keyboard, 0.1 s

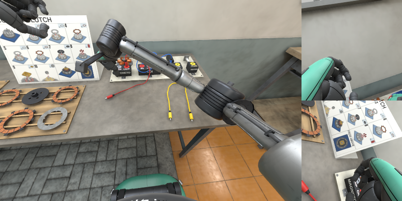R -164 291 399, 10 96 26, -75 -10 66, 14, tips 17 26 106, 18 67 108, 7 44 74, -10 40 66, -21 39 59. L -275 95 352, 45 66 60, 10 63 -77, 14, tips 17 -26 106, 17 -67 108, 7 -43 74, -10 -40 66, -21 -39 59. Base. Head -6 42. Camera 405, 1 77 63, 100 -2 0

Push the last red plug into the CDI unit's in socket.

R> f2 s5 k3 e1 j3
